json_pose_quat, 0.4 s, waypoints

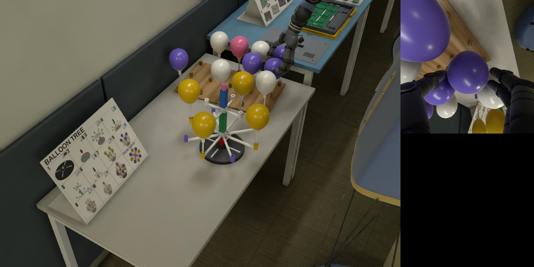R 598 -662 950, 30 30 -90, -69 72 1, 98, tips 0 -62 176, 15 59 178, -15 59 178. Base. Camera 218 1142 2138, 29 -69 -67, -92 -39 -1
{"arm": {"position": [0.598, -0.662, 0.950], "rotation": [0.202, -0.365, 0.905, 0.085], "gripper": 0.098, "thumb": [0.000, -0.062, 0.176], "index": [0.015, 0.059, 0.178], "middle": [-0.015, 0.059, 0.178]}, "base": [0.000, 0.000, 0.000]}

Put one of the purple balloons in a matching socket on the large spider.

{"arm": {"position": [0.597, -0.662, 0.937], "rotation": [0.204, -0.364, 0.905, 0.083], "gripper": 0.086, "thumb": [0.000, -0.057, 0.176], "index": [0.015, 0.051, 0.178], "middle": [-0.015, 0.051, 0.178]}}
